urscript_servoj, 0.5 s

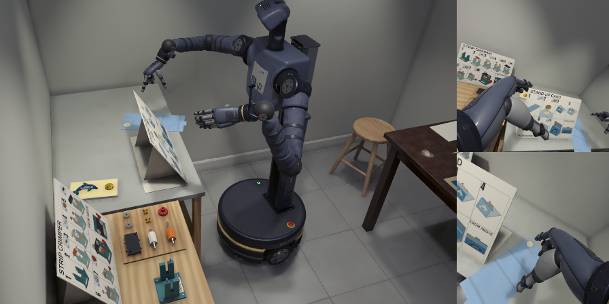R joints 23 71 -16 112 71 -62 32, 520 -349 192, 3 27 -96, 100 0 3, 72, tips 15 -12 123, 15 106 124, 6 44 75, -10 40 66, -21 39 60. L joints 30 41 20 122 82 -86 58, 480 263 403, 17 -86 -49, -99 -14 -10, 96, tips 15 12 123, 21 -106 124, 4 -106 125, -13 -107 122, -28 -104 102. Torso joints 699. Base. Camera 1029 1473 1257, -37 -70 -62, -90 43 5
servoj([0.3988, 1.2462, -0.2809, 1.9574, 1.2418, -1.0851, 0.5654]) # right
rq_move(64) # right
set_thumb([0.015, -0.012, 0.123]) # right
set_index([0.015, 0.106, 0.124]) # right
set_middle([0.006, 0.044, 0.075]) # right
set_ring([-0.010, 0.040, 0.066]) # right
set_little([-0.021, 0.039, 0.060]) # right
servoj([0.5197, 0.7221, 0.3565, 2.1256, 1.4258, -1.5052, 1.0056]) # left
rq_move(0) # left
set_thumb([0.015, 0.012, 0.123]) # left
set_index([0.021, -0.106, 0.124]) # left
set_middle([0.004, -0.106, 0.125]) # left
set_ring([-0.013, -0.107, 0.122]) # left
set_little([-0.028, -0.104, 0.102]) # left
set_torso([0.699])
set_base([0.000, 0.000, 0.0000])

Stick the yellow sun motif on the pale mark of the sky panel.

servoj([0.5690, 1.0340, -0.4886, 1.7463, 1.1219, -1.1221, 0.1279]) # right
rq_move(65) # right
set_index([0.016, 0.106, 0.124]) # right
set_middle([0.006, 0.043, 0.075]) # right
set_little([-0.022, 0.039, 0.060]) # right
servoj([0.5189, 0.7217, 0.3575, 2.1249, 1.4264, -1.5051, 1.0044]) # left
set_base([0.000, 0.000, 0.0003])
